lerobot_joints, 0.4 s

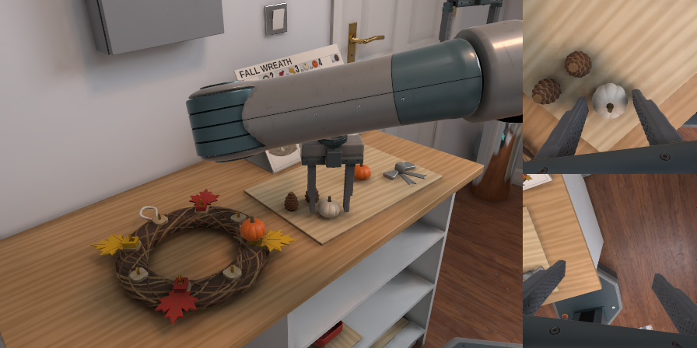R joints 98 55 -81 118 -78 101 -96, 512 -289 280, -1 0 -100, -34 -94 0, 128. L joints 76 58 -98 130 71 -80 39, 438 277 33, 0 0 -100, -59 -81 0, 66. Torso joints 691. Base. Camera -156 850 576, 73 -48 -49, -57 -82 -5
{"right_j1.pos": 98.1, "right_j2.pos": 55.0, "right_j3.pos": -81.4, "right_j4.pos": 118.0, "right_j5.pos": -78.5, "right_j6.pos": 101.3, "right_j7.pos": -95.6, "right_grip.pos": 100, "left_j1.pos": 76.1, "left_j2.pos": 58.0, "left_j3.pos": -97.6, "left_j4.pos": 130.3, "left_j5.pos": 71.4, "left_j6.pos": -80.4, "left_j7.pos": 38.6, "left_grip.pos": 51, "t1.pos": 690.7, "forward.pos": 0.0, "left.pos": 0.0, "turn_left.pos": 0.0}

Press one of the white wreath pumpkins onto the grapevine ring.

{"right_j1.pos": 98.2, "right_j2.pos": 54.9, "right_j3.pos": -81.3, "right_j4.pos": 118.0, "right_j5.pos": -78.3, "right_j6.pos": 101.4, "right_j7.pos": -95.5, "right_grip.pos": 100, "left_j1.pos": 76.0, "left_j2.pos": 57.8, "left_j3.pos": -98.8, "left_j4.pos": 130.0, "left_j5.pos": 70.3, "left_j6.pos": -79.4, "left_j7.pos": 38.8, "left_grip.pos": 51, "t1.pos": 689.5, "forward.pos": 0.0, "left.pos": 0.0, "turn_left.pos": 0.0}
